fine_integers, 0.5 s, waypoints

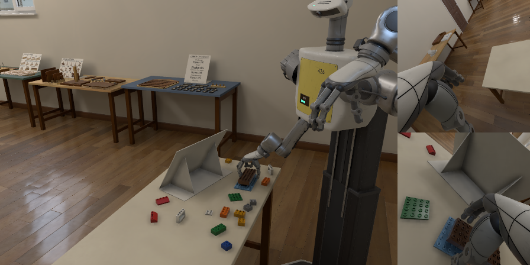R 192 -379 81, 0 -1 -100, 73 -68 0, 76, tips 11 5 134, 26 97 136, 7 97 135, -11 43 71. L 402 450 667, 0 0 -100, -100 0 0, 104, tips 9 10 133, 25 -112 135, 6 -113 135, -11 -113 131. Base. Camera 940 1059 917, -29 -89 -34, -95 32 -2
19167,-37903,8123,28734,12566,-55,7550,1116,504,13361,2577,9654,13564,655,9695,13533,-1058,4341,7101,40229,44965,66651,-22214,22212,-38,10370,876,998,13307,2487,-11244,13485,648,-11261,13530,-1133,-11320,13131,0,0,0

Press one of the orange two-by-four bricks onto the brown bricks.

9500,-37216,7387,29242,11572,23,7545,1107,461,13359,2572,9649,13560,650,9737,13532,-1058,4325,7034,40075,45106,66639,-22216,22214,-64,10370,876,998,13307,2488,-11245,13485,649,-11258,13531,-1132,-11319,13130,10,2,-1
